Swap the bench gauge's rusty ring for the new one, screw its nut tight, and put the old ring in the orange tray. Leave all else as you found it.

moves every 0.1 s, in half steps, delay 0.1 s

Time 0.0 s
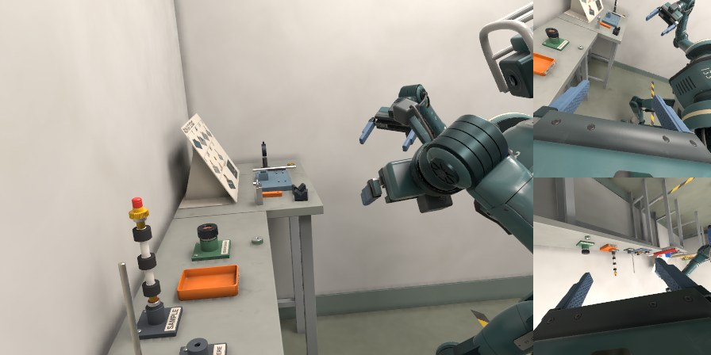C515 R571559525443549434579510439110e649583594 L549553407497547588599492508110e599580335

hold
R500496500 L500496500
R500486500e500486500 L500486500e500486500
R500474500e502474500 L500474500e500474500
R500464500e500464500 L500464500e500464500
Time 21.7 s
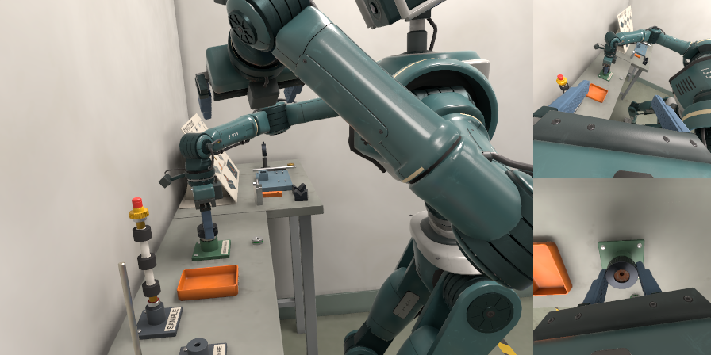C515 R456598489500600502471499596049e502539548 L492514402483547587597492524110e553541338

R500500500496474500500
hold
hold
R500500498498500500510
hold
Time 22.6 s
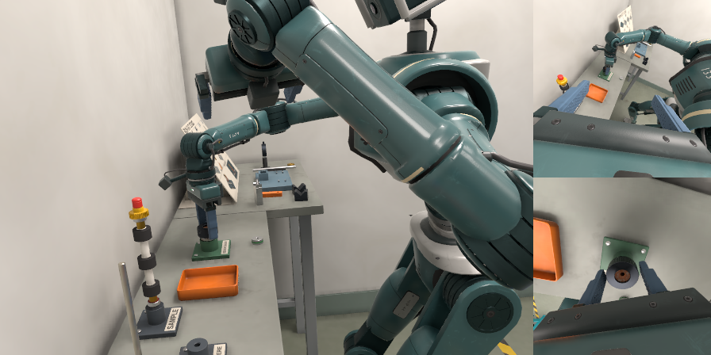C515 R456598488499600501453499588059e502539548 L492514402483547587597492524110e553541338

R500500500500560498500
R500500500500584498500
R498498502502600498500
R500500502502606498500
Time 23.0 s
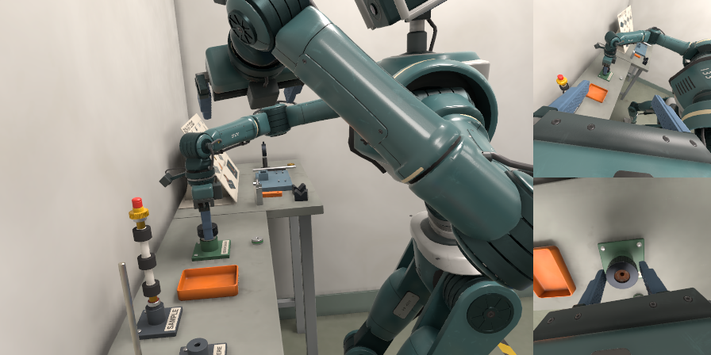C515 R456598488500600500493500600059e502540548 L492514402483547587597491524110e553541338

R500502500502608498500
R500500500502606498500
R500500500502606498500
R500500500500608498500
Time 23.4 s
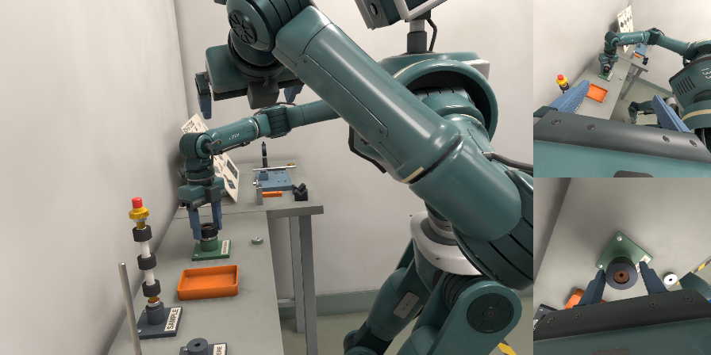C515 R456598489501600500569499573059e503541548 L492514402483547587597492524110e553541338

R500500500500610500500
R500500500502608498500
R500500500502606498500
R500500500502608498500e504516498
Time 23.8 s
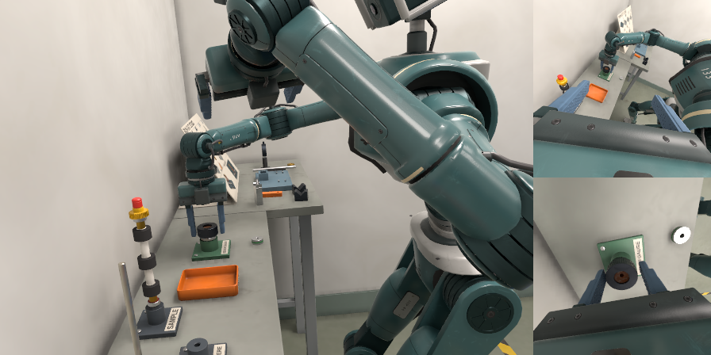C515 R456598489500600500600500498059e503543548 L492514402483547587597492524110e553541338

R500500500500608498500
R500500500500608498500
R500500500502606498500
R500500500502606498500
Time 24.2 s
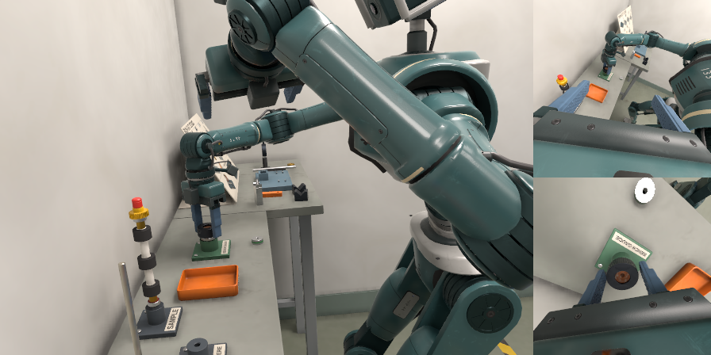C515 R456598488500600499566499425059e504546548 L492514402483547587597492524110e553541338

R500500500502608498500
R500500500502608498500
R500500500502608498500
R498500500500608498500
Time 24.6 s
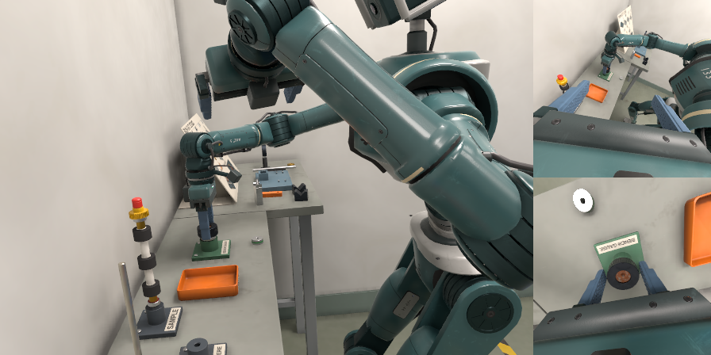C515 R456598489500600500489500401059e504548547 L492514402483547587597492524110e553541338

R500500500500608498500
R500500500502606498500
R500500500502604498500e504518492
R500500500500594498500
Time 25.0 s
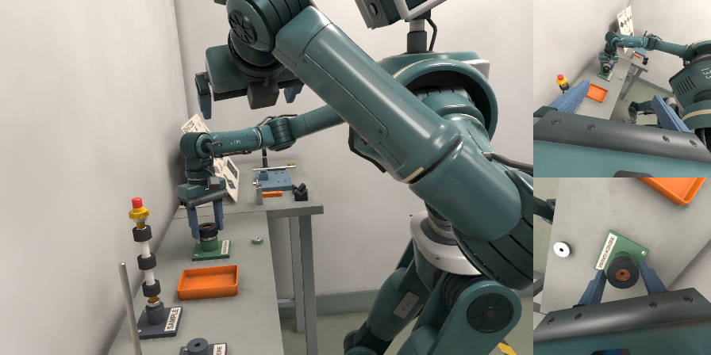C515 R456598488500600500420500441059e505551546 L492514402483547587597492524110e553541338

R500502502500574498500
R500500502502540500500
R500500500502514500500
R500500500500502500500
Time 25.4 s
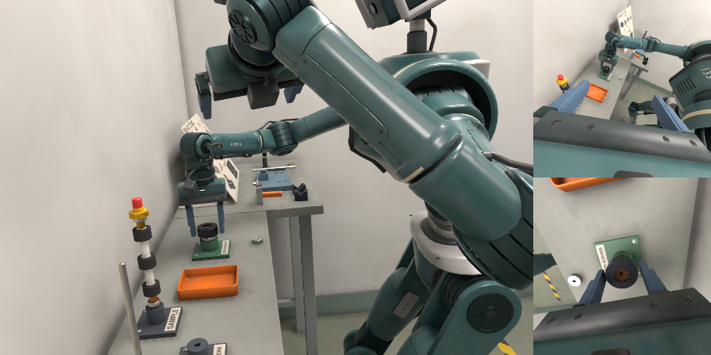C515 R456598489500600500400500491059e506554545 L492514402483547587597492524110e553541338

R500500500500500500460
R500500500500498500460
R500500500500498500460
R500500500500500500460
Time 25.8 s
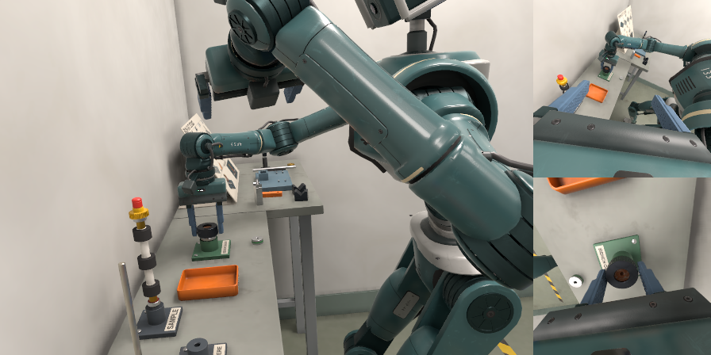C515 R456598488500600500400500492049e505554545 L492514402483547587597492524110e553541338

R500500500500496500490
R500500500500470500490
R500500500500438500490
R500500500498414502500
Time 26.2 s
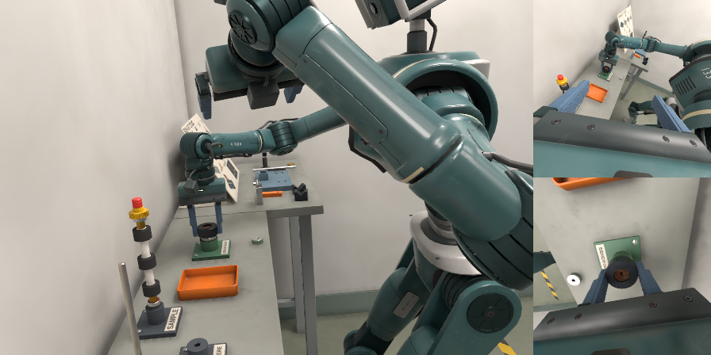C515 R456598488500600500402500482048e505553545 L492514402483547587597492524110e553541338

R502500500498400502500
R502500500498394502500
R502500500498392502500
R504500500498392504500
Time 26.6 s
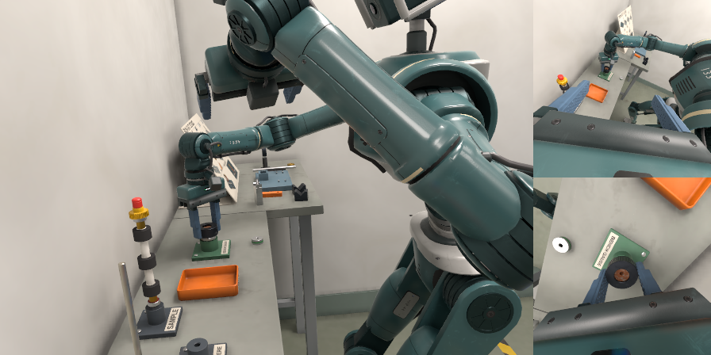C515 R455598488500600500439501421048e504550546 L492514402483547587597491524110e553541338

R504500500498392504500
R504500500496390502500
R504500502496392500500
R504500502498394500500
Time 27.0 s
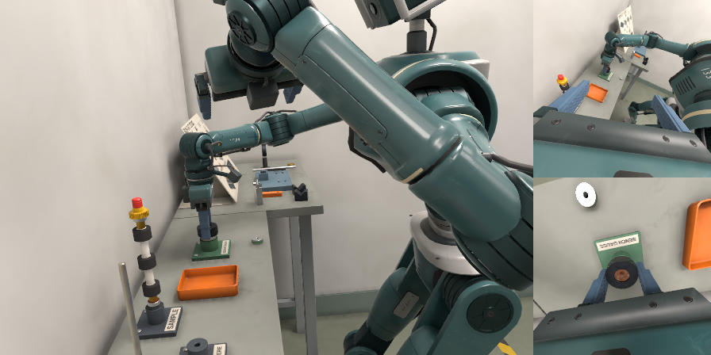C515 R455598488499600501517501402048e504547547 L492514402483547587597491524110e553541338

R504500502498392500500
R504500502498392500500
R504500504498392500500
R504500504498392500500
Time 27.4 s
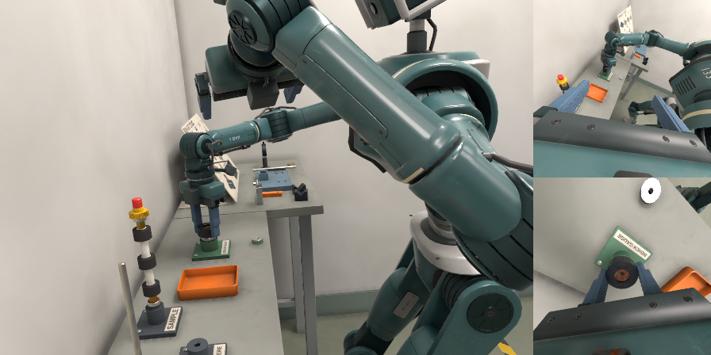C515 R455598488499600500584501446048e503544547 L492514402483547587597491524110e553541338

R504500504500392500500
R502500504500392502500
R502500504500392502500
R502500504500392502500
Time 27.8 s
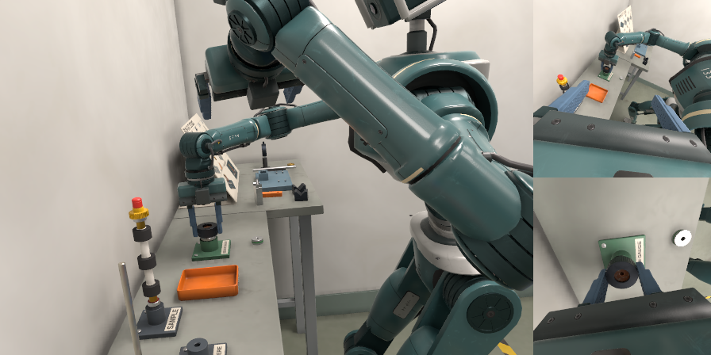C515 R455598488500600500597500526048e503542548 L492514402483547587597491524110e553541338

R500500504498392502500
R500500504498392502500
R500500502498392504500
R500500502496392504500
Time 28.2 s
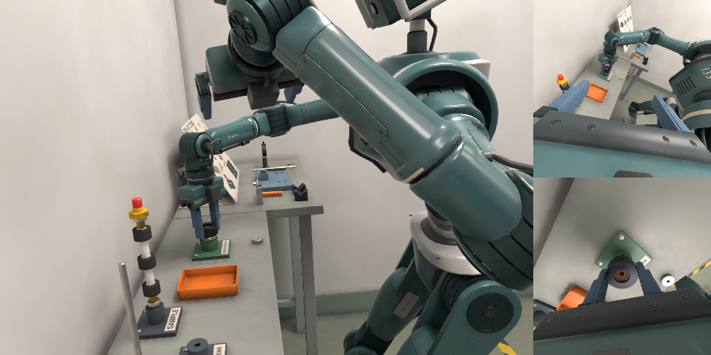C515 R456598488501600501537499593048e502540548 L492514402483547587597492524110e553541338

R500500502496394504500
R498500500496408502500
R500500500496426502500
R500500500496458500500
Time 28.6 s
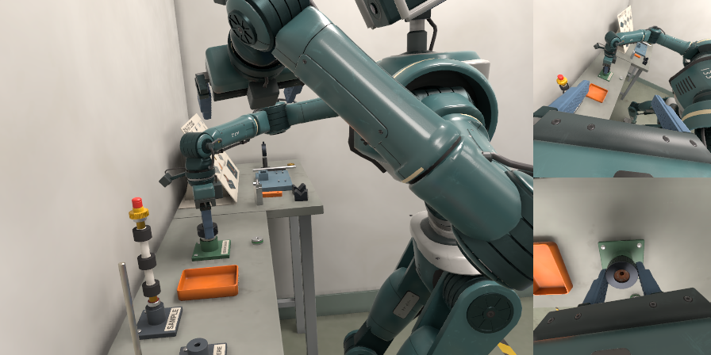C515 R456598489500600501471499596048e502539548 L492514402483547587597492524110e553541338

R500500500498486500500
hold
hold
R500500498498500498510
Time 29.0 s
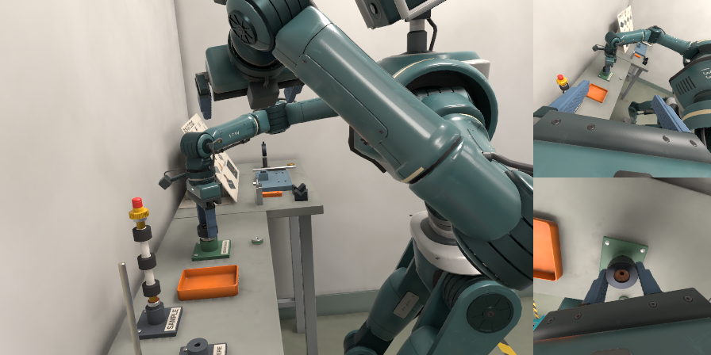C515 R456598489499600501453499588048e502538548 L492514402483547587597492524110e553541338

hold
R500500500
hold
R500500500500516500500
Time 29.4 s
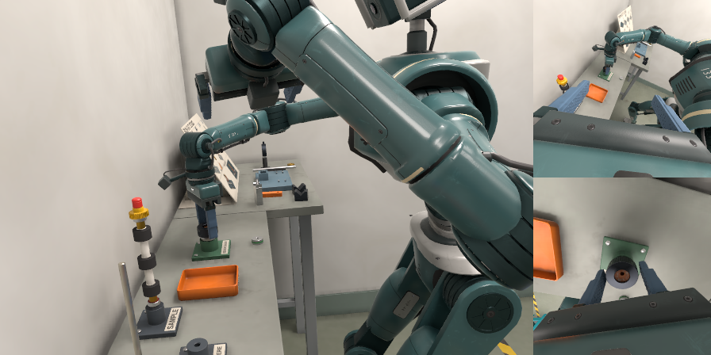C515 R456598489500600501453500588058e502538548 L492514402483547587597492524110e553541338

R500500500500546500500
R500500500500574500500
R500500500500594498500e502512500
R500500500502604498500
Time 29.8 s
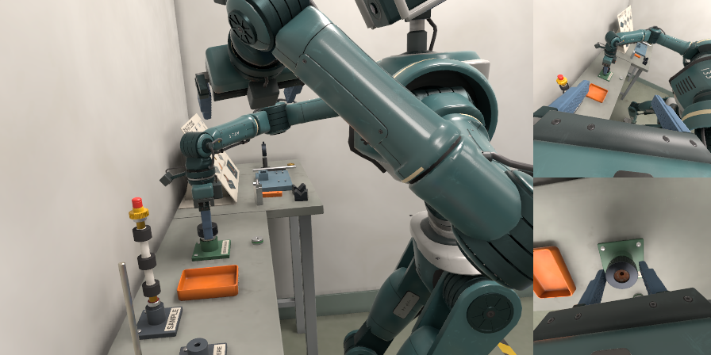C515 R456598488500600500493500600058e502539548 L492514402483547587597492524110e553541338

R498500500502608498500
R500500500500606498500
R500500500500606498500
R500500500502608498500
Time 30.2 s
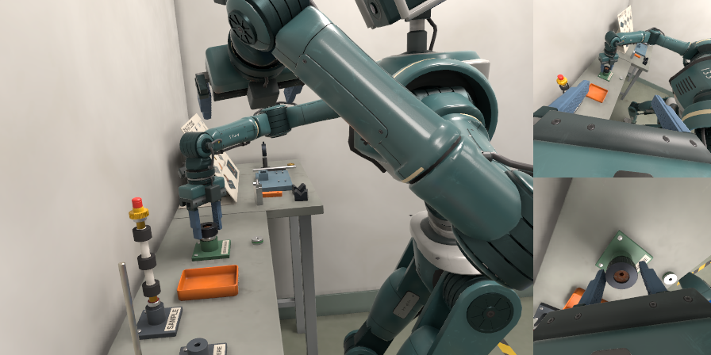C515 R456598488500600500569500573058e503541548 L492514402483547587597492524110e553541338

R500500500502608498500
R500500500500608498500
R500500500500608498500
R500500500502608498500
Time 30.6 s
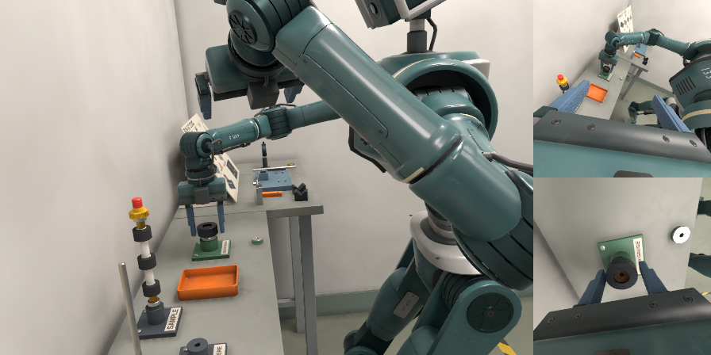C515 R456598488500600500600500498058e503543548 L492514402483547587597492524110e553541338

R500500500502608498500
R500500500502606498500e504516498
R500500502500606498500
R500500500500608498500
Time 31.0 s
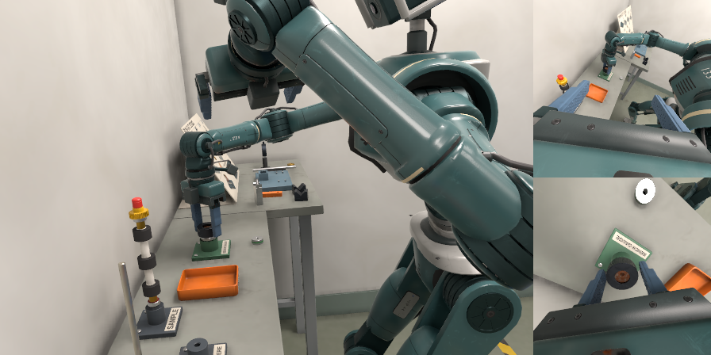C515 R456598488500600500558500419058e504546548 L492514402483547587597491524110e553541338

R498500500502608498500
R500500500502608498500
R500500500502606498500
R500500500502606498500
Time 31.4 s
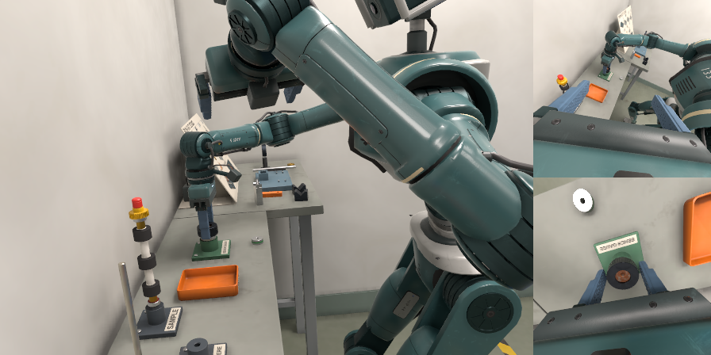C515 R456598488500600500489500401058e504548547 L492514402483547587597492524110e553541338

R500500500500608498500
R500500500500608498500
R500500502502608498500
R500500500502600498500
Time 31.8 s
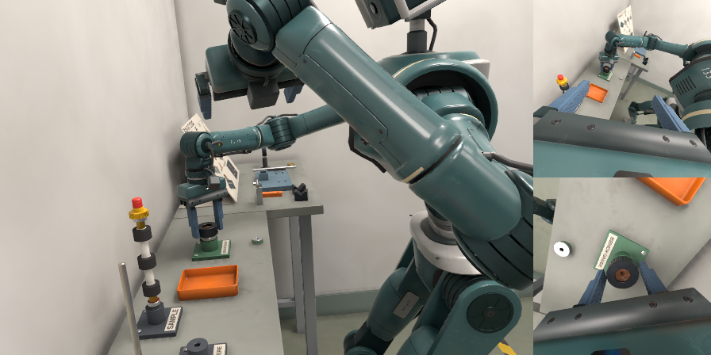C515 R456598489500600500420500440058e505550547 L492514402483547587597492524110e553541338

R500500500502584498500
R500502500500558498500e504514494
R498500500500526500500
hold
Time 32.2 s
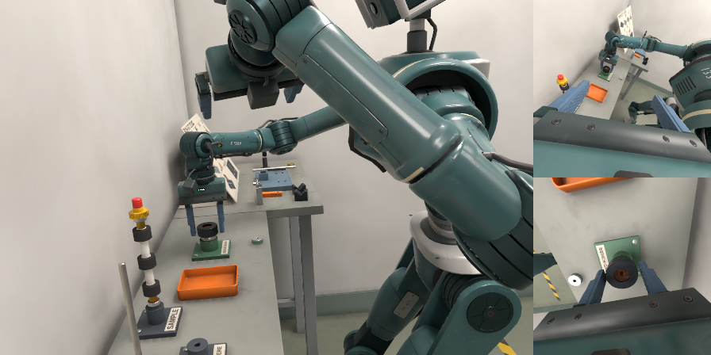C515 R456598488500600500400500491058e505553545 L492514402483547587597492524110e553541338

hold
R500500500500500500460
R500500500500500500460
R500500500500498500460
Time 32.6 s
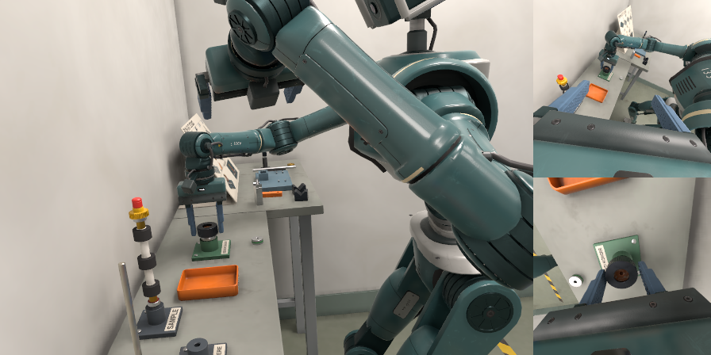C515 R455598488500600500400500492051e505553545 L492514402483547587597492524110e553541338

R500500500500498500460
R500500500500500500490
R500500500500500500490
R500500500500484500490
R500500500500454502500
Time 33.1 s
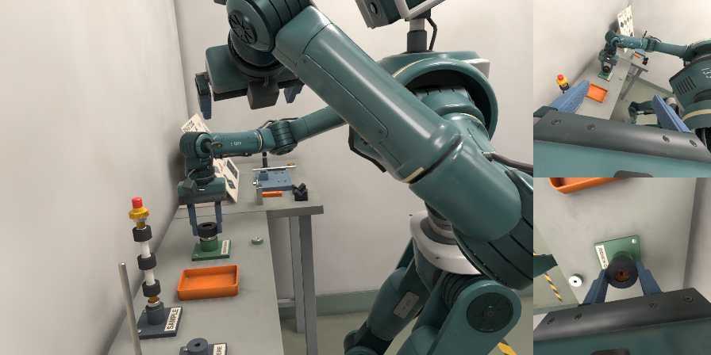C515 R456598488500600500400500491048e505553545 L492514402483547587597491524110e553541338

R500500500498426502500
R500500500498406502500
R502500500498396502500
R502500500498394502500
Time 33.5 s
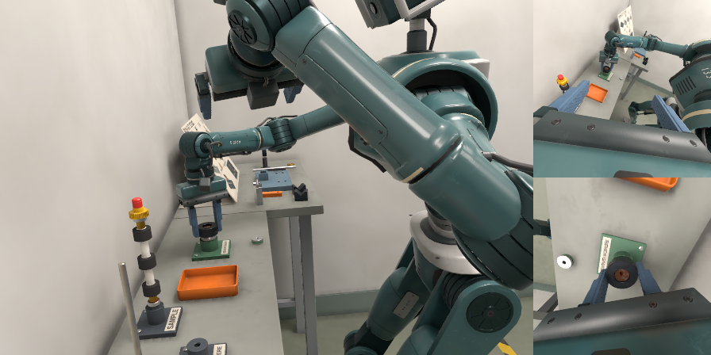C515 R455598488500600500418500443048e505551546 L492514402483547587597491524110e553541338

R502500500498392504500
R502500500498390504500
R504500500498392502500
R504500500498394500500
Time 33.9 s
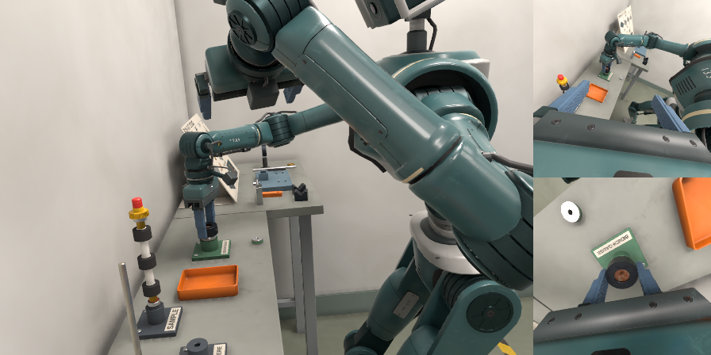C515 R455598488499600501487501401048e504547547 L492514402483547587597491524110e553541338

R504500502498392500500
R504500502498392500500
R504500502498392500500
R504500502498392500500
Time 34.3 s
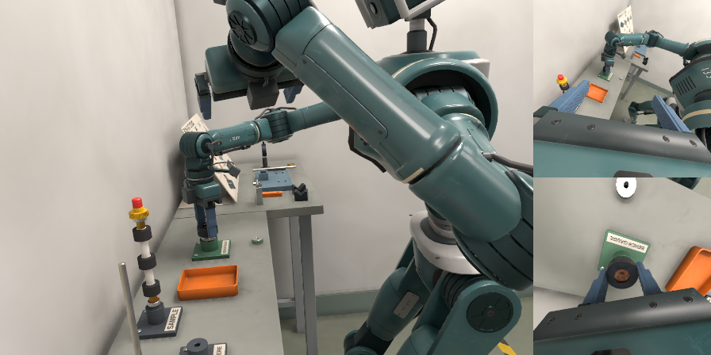C515 R455598488499600500564501423048e503545547 L492514402483547587597491524110e553541338

R504500504498392500500
R504500504498392500500
R502500504500392500500
R502500504500392502500
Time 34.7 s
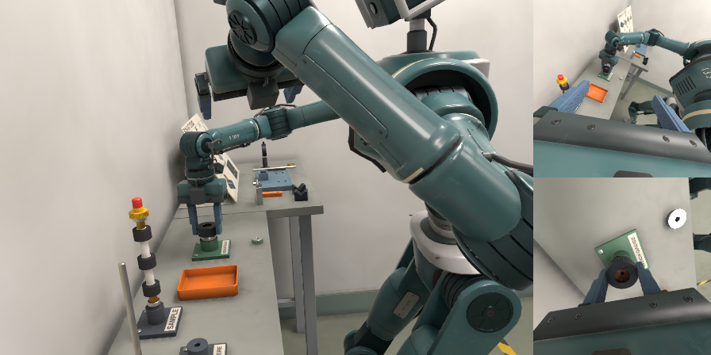C515 R455598488500600499600500506048e503542548 L492514402483547587597491524110e553541338

R502500504500394502500
R502500502500394502500
R500500502498392504500
R500500502498392504500
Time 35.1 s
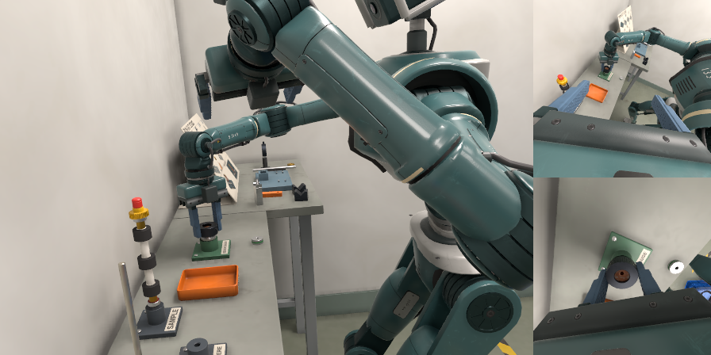C515 R456597488501600500571499571048e502541548 L492514402483547587597491524110e553541338

R500500502498392502500
R500500502498392502500
R500500500496400502500
R500500500496416502500
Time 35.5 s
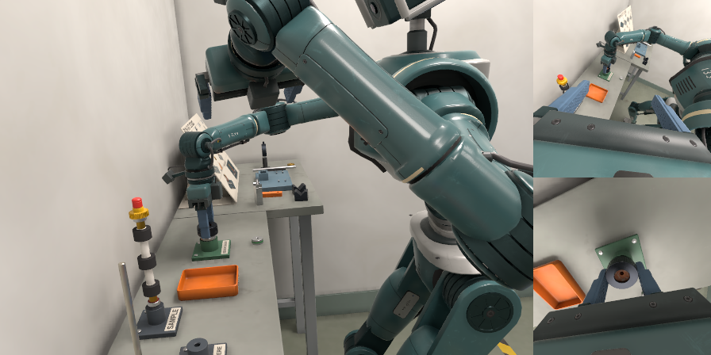C515 R456597488500600501495499600048e502539548 L492514402483547587597492524110e553541338

R500500500496442502500
R500500500496474500500
hold
hold
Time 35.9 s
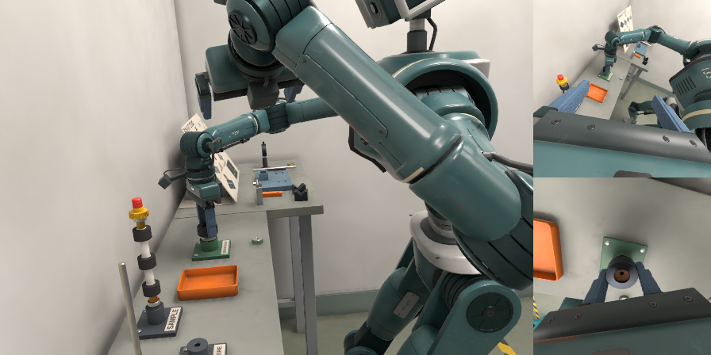C515 R456597489500600501453499588048e502538548 L492514402483547587597492524110e553541338

R500500500498500500510
hold
hold
hold
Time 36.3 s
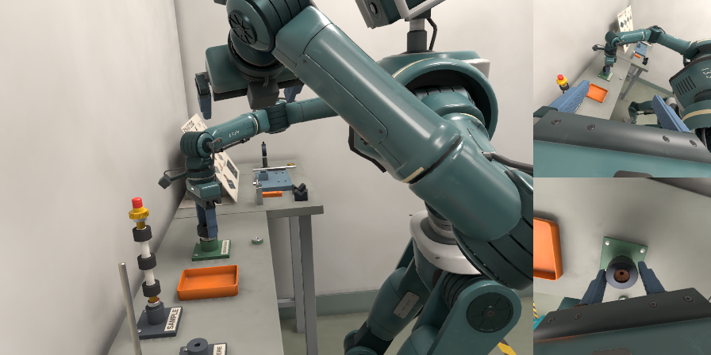C515 R455597489499600501453499588058e502538548 L492514402483547587597492524110e553541338

R500500498498506498500
R500500500500530498500
R500500500500560498500
R500500500500586498500e502514500
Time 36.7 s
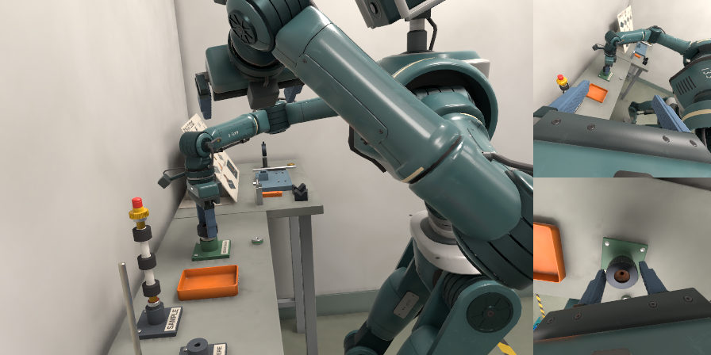C515 R456597489500600500462500592058e502538548 L492514402483547587597492524110e553541338

R500500500502600498500
R500500500502606498500
R500500500502608498500
R500500500502608498500
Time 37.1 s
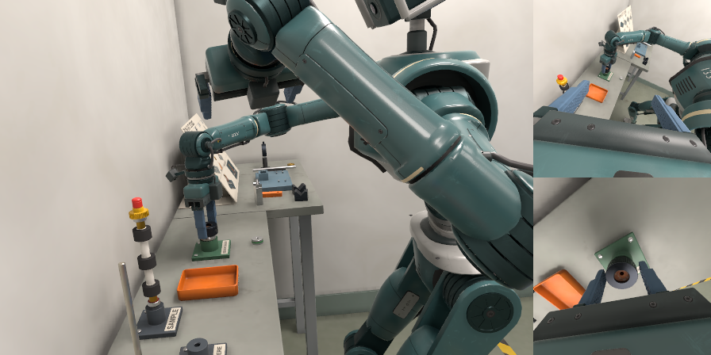C515 R456597488500600500543500590058e503541548 L492514402483547587597491524110e553541338

R500500500502608498500
R500500500502608498500
R500500500500608500500
R500500500500608500500
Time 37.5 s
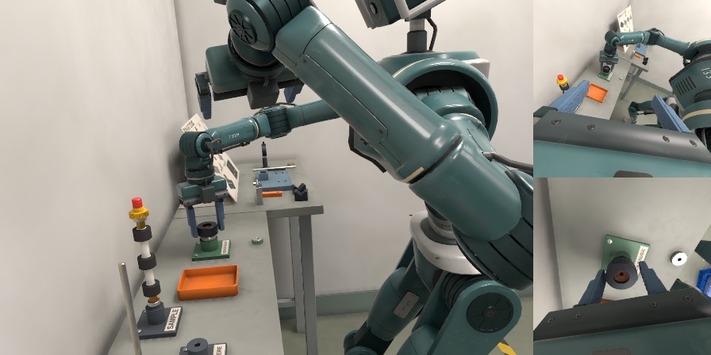C515 R456597488501600500592499539058e503542548 L492514402483547587597492524110e553541338

R500500500502608498500
R500500500502608496500
R500500500500608498500
R500500500500606498500
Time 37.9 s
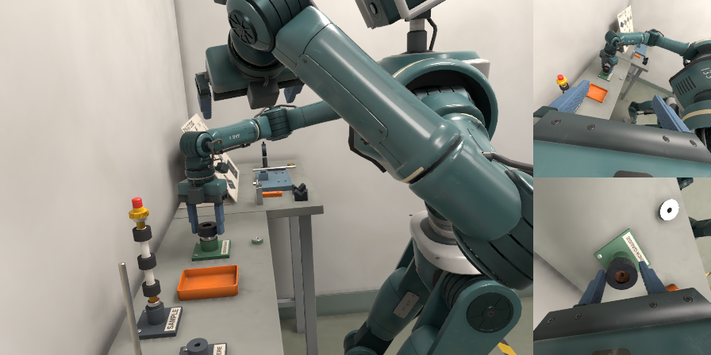C515 R456597488500600500586500449058e503544548 L492514402483547587597492524110e553541338

R500500502502608498500
R498500500502608498500
R500500500502608498500e504518496
R500500500502608498500
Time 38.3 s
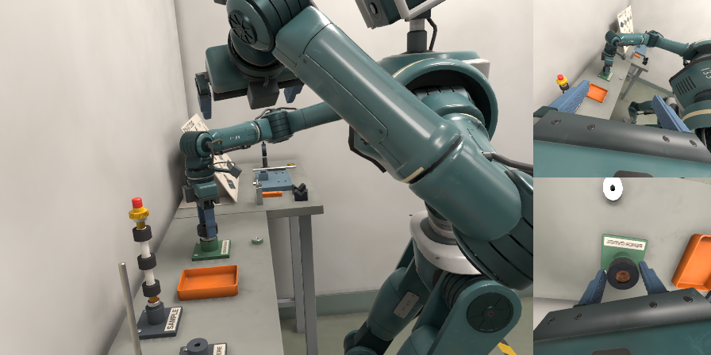C515 R456597488500600500530500405058e504546548 L492514402483547587597492524110e553541338

R500500500502608498500
R498500500500608498500
R500502500500608498500
R500500500502608498500
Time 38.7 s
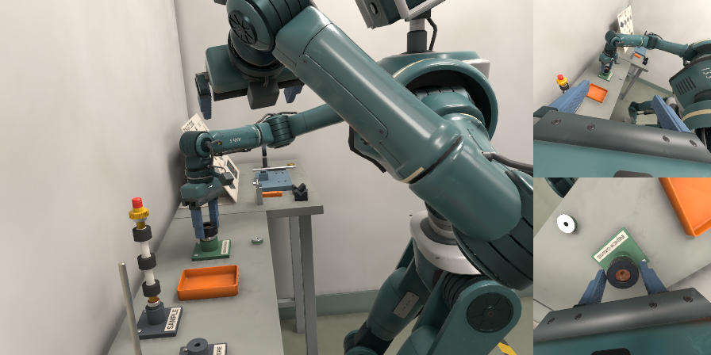C515 R455597488500600500450500413058e504549547 L492514402483547587597492524110e553541338

R500500500502604498500
R500500500502592498500
R500500502500574498500
R500500500500542500500
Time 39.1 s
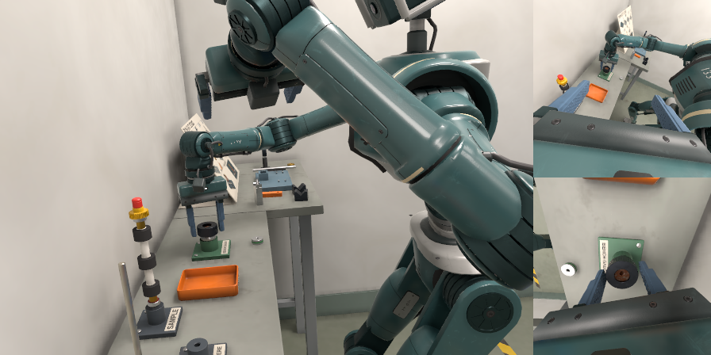C515 R456597488500600500404500473058e505552546 L492514402483547587597492524110e553541338

hold
R500500500500502500500
R500500500500500500460
R500500500500500500460
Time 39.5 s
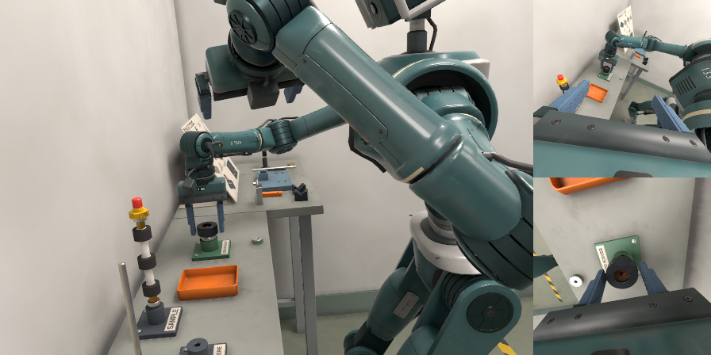C515 R456597488500600500400500492058e505552546 L492514402483547587597492524110e553541338

R500500500500500500460
R500500500500500500460
R500500500500494500490
R500498500500468500490
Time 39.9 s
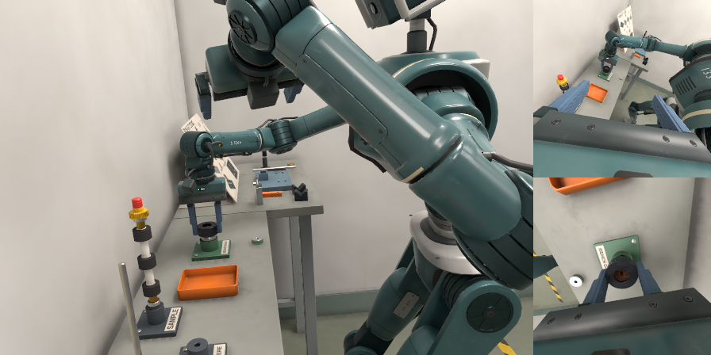C515 R456597488500600500400500492048e505552546 L492514402483547587597492524110e553541338

R500498500500438500490
R500496500500414502500
R502494500498400502500
R502494500498394502500
